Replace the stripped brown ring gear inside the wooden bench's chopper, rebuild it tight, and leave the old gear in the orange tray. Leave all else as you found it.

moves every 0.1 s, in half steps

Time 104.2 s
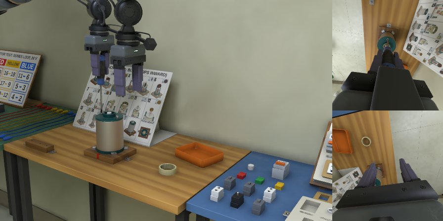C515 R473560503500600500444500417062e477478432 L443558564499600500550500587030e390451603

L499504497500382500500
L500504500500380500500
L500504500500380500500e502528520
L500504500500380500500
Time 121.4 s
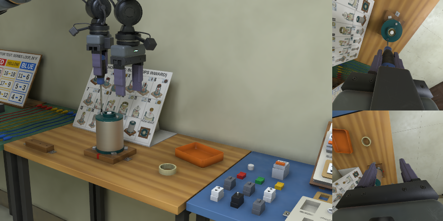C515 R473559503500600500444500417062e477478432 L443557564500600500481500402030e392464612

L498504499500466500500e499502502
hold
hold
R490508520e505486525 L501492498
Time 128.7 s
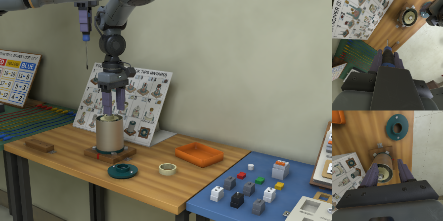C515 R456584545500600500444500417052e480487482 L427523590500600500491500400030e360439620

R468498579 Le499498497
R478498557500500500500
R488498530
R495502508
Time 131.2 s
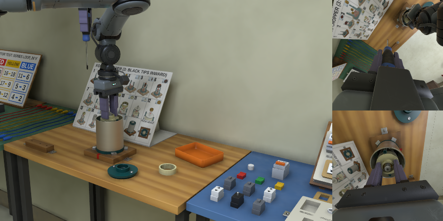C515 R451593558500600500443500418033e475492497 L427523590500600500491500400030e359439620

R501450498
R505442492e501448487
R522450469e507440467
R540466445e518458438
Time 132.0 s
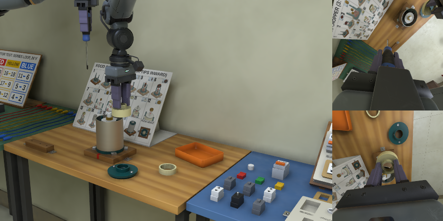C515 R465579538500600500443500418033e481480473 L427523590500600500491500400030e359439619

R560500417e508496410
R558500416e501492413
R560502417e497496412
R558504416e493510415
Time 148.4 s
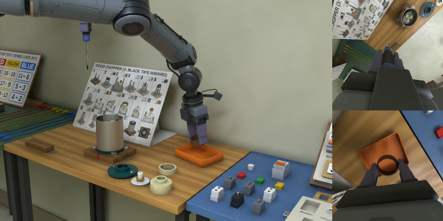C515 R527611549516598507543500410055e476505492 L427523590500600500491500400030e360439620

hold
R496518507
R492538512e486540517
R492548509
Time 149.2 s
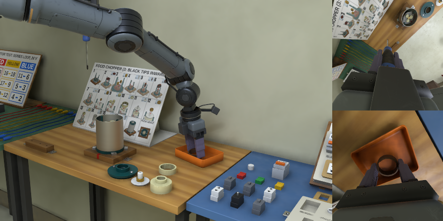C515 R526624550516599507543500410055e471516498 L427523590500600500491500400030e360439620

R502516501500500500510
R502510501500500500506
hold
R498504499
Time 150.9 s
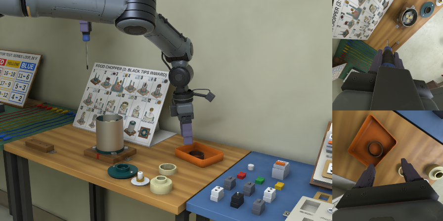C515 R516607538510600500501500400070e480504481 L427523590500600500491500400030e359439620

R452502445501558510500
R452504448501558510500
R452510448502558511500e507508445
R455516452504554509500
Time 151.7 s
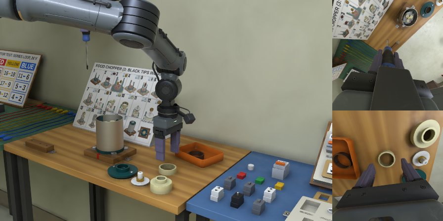C515 R501615523500600500443500418070e482510461 L427523590500600500491500400030e360439620

hold
hold
R500520504
R500538507
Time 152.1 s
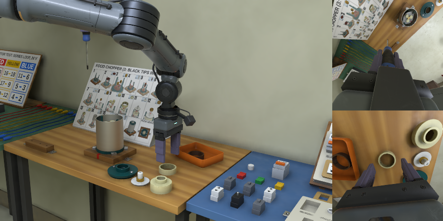C515 R501618523500600500444500417070e482511462 L427523590500600500491500400030e360439620

R498546506
R501542503
R502532501
R501522498
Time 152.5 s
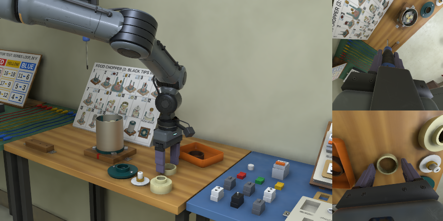C515 R501626524500600500444500417070e480516466 L427523590500600500491500400030e360439620

R500512500
R500504500
hold
R500500500500500500475
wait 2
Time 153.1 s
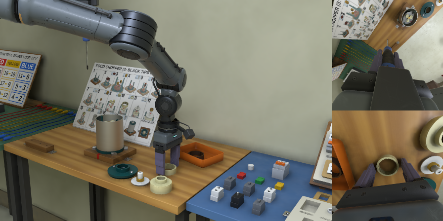C515 R501627524500600500444500417070e480517466 L427523590500600500491500400030e360439620

hold
hold
hold
hold
hold
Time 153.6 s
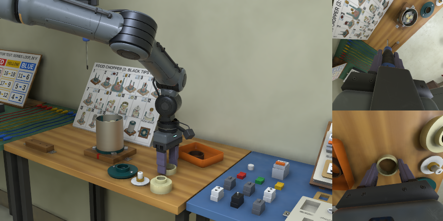C515 R501627524500600500444500417055e480517466 L427523590500600500491500400030e360439620

R500480500
R500456500
R503428499
R500406500
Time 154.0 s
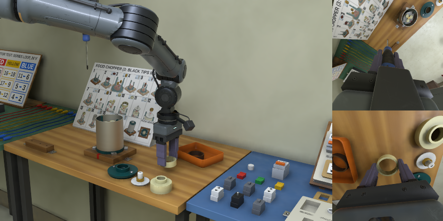C515 R501618524500600500444500417055e481512463 L427523590500600500491500400030e359439620

R492394505e510442480
R482396513e508444488
R465404525e504444500
R446416537e503434521
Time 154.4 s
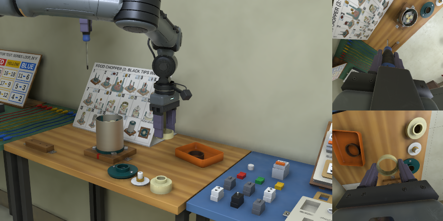C515 R497595527500600500444500417055e483500460 L427523589500600500491500400030e360439620

R431436549e500428540 Le500500500
R420460555e497444553
R412480560e492460564
R409492561e489474569
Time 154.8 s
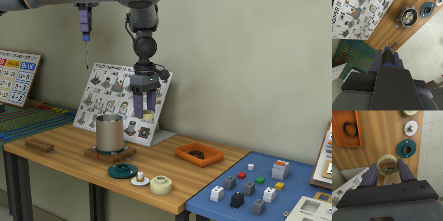C515 R480585538500600500444500417055e482487471 L427523590500600500491500400030e360439620

R409498561e487490568
R408500562e485500569
R408502562
R415506559
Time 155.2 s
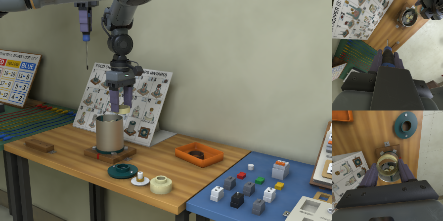C515 R460585552500600500444500417055e478487488 L427523590500600500491500400030e359439619

R440524542
R466538523
R486528507502500501500
hold
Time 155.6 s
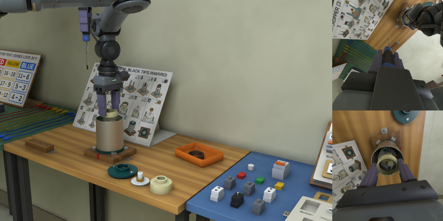C515 R450591558500600500444500417055e475492496 L427523590500600500491500400030e359439619

hold
R500500500
R500502500
R500510500
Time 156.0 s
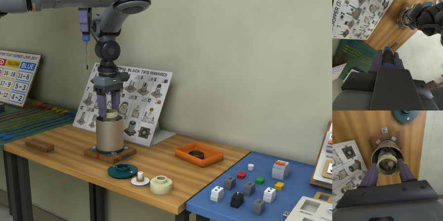C515 R451591558500600500444500417055e476492496 L427523590500600500491500400030e359439620

R500520500
R500526500
R500526500
R500520500
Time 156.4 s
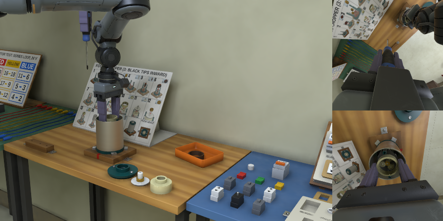C515 R450597558500600500444500417055e475495497 L427523590500600500491500400030e359439620

R500516500
R502516501
R500514500
R500508500
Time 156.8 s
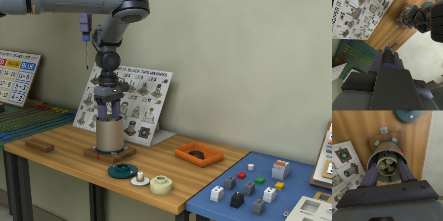C515 R451599558500600500444500417055e475497497 L427523590500600500491500400030e359439620

hold
hold
R500504500500500500510
R500504500500500500507
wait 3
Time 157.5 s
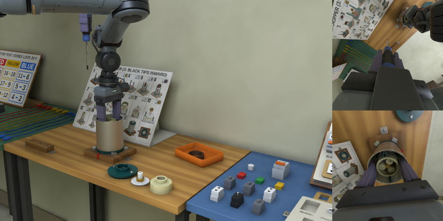C515 R450600558500600500444500417065e475498497 L427523590500600500491500400030e359439620

R500500500
hold
hold
hold
hold
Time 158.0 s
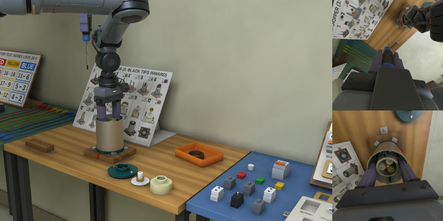C515 R450600558500600500444500417062e475498497 L427523590500600500491500400030e359439620

hold
hold
R500476500
R501452498e504464493
R504440493
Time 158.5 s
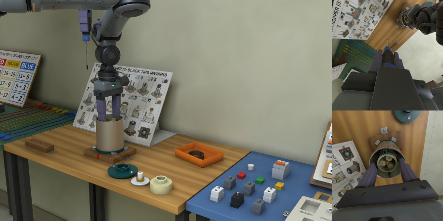C515 R451593558500600500444500417062e475494497 L427523590500600500491500400030e359439620

R511440483500500500477
R525458454
R541478424
R549494408
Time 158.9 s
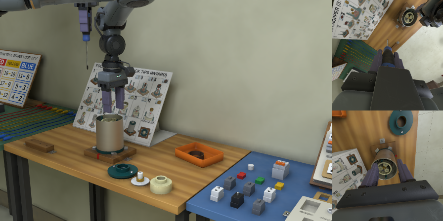C515 R457585546500600501444500417043e480488485 L427523590500600500491500400030e360439620

R553500406498500499500e521490404
R552500407e515488403
R552502407e509494397
R552510407e502500400
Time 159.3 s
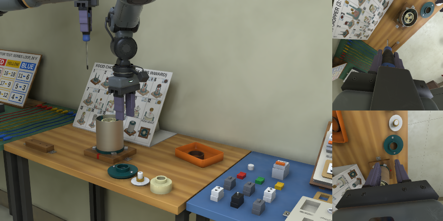C515 R469586525500600500444500417039e483486462 L427523590500600500491500400030e360439620

R549518408
R547536416
R540558426
R531578444
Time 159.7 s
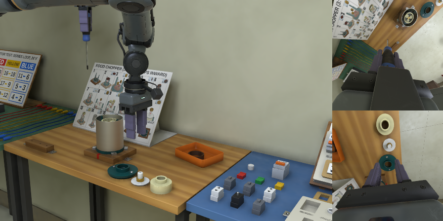C515 R478595507500600500444500417039e482490444 L427523589500600500491500400030e360439620

R522588462e497536486
R511580479
R505562492
R501534498
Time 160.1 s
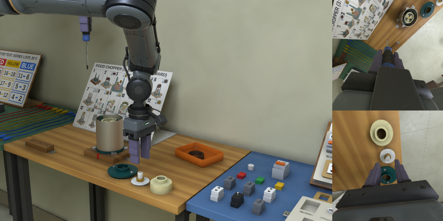C515 R481611503500600500444500417039e481498443 L427523590500600500491500400030e360439620

R500510500
R502500501
hold
R499502502
R499518502
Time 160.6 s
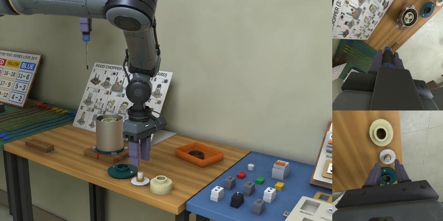C515 R481613503500600500444500417039e481499443 L427523590500600500491500400030e360439620

R502534501
R500542500
R500542500
R500534500
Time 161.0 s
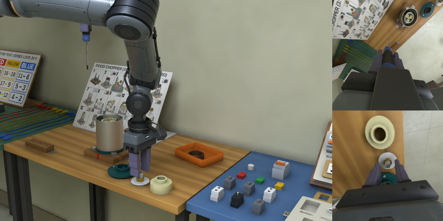C515 R481622503500600500444500417039e482504446 L427523590500600500491500400030e360439620

R500522500
hold
R500502500
R502500501500500500462
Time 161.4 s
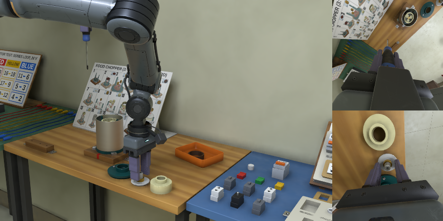C515 R481624503500600500444500417039e481506447 L427523590500600500491500400030e360439620

hold
hold
hold
hold
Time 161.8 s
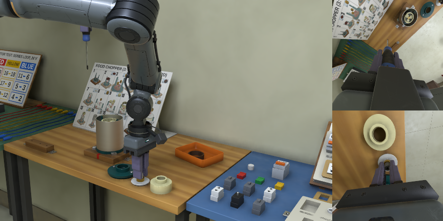C515 R481624503500600500444500417015e481506447 L427523590500600500491500400030e360439620

hold
hold
hold
R500484500
R500464500
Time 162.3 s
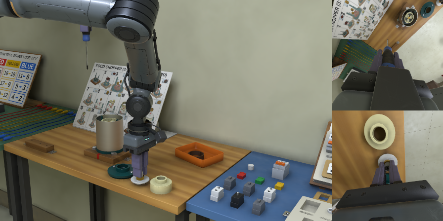C515 R481621503500600500444500417015e481505447 L427523590500600500491500400030e360439620

R500438500e501462484
R500416500e500452478
R498406503e499448476
R494404510
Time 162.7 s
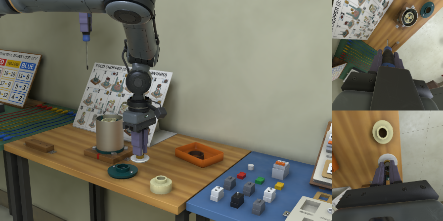C515 R480602504500600500444500417015e481495442 L427523590500600500491500400030e360439620

R487406525
R479414541
R469430556
R460446570e508470565
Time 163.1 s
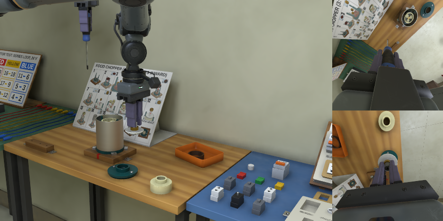C515 R475585514500600500444500417015e482487446 L427523590500600500491500400030e359439620

R456466581e509476579
R452482586e505486589
R451492588
R451498588
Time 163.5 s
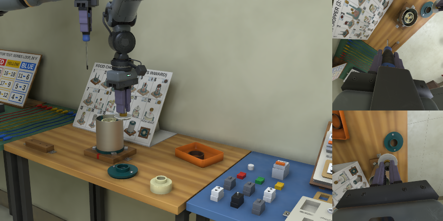C515 R464581533500600499444499417015e483484465 L427523590500600500491500400030e360439620

R451500588502500501500e485490597
R451500588e477480599
R454502587e473490594
R456508581e472506584
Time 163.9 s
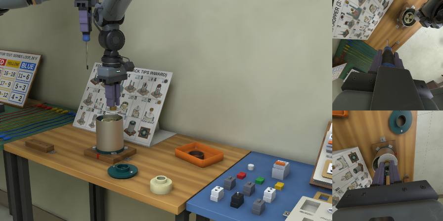C515 R454582552500600500444500417015e478482487 L427523590500600500491500400030e360439620

R469524556
R483536530
R494526510
R499508502
